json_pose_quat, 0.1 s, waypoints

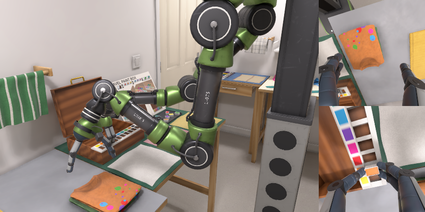R 620 142 86, -2 0 -100, -99 16 2, 23, tips 0 -21 144, 12 19 145, -12 20 145. L 418 401 193, 0 0 -100, 34 94 0, 126, tips 0 75 145, 12 -74 147, -12 -74 147. Base. Camera -167 873 640, 52 -78 -34, -84 -54 -2
{"right": {"position": [0.620, 0.142, 0.086], "rotation": [0.005, 0.647, -0.763, -0.006], "gripper": 0.023, "thumb": [0.000, -0.021, 0.144], "index": [0.012, 0.019, 0.145], "middle": [-0.012, 0.020, 0.145]}, "left": {"position": [0.418, 0.401, 0.193], "rotation": [0.001, 0.175, 0.985, -0.002], "gripper": 0.126, "thumb": [0.000, 0.075, 0.145], "index": [0.012, -0.074, 0.147], "middle": [-0.012, -0.074, 0.147]}, "base": [0.000, 0.000, 0.000]}

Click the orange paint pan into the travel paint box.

{"right": {"position": [0.620, 0.140, 0.086], "rotation": [0.007, 0.647, -0.762, -0.007], "gripper": 0.009, "thumb": [0.000, -0.003, 0.138], "index": [0.012, 0.001, 0.139], "middle": [-0.012, 0.005, 0.140]}, "left": {"position": [0.417, 0.401, 0.192], "rotation": [0.001, 0.173, 0.985, -0.004]}}
